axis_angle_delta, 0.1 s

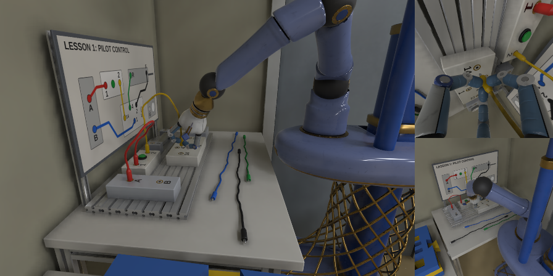R 559 109 106, 46 -37 -81, 69 -41 59, 10, tips 0 -11 131, 13 6 132, -12 6 132. Base. Camera 375 848 378, 12 -94 -32, -99 -12 -1

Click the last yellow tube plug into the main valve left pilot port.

position: 0.3 -0.2 -0.6; rotation: -0.28 -0.51 0.81 0.8; gripper: 0.0; thumb: 0.0 0.0 0.1; index: -1.3 -0.3 -0.9; middle: 1.2 -0.2 -0.8
base: 0.0 0.0 0.0
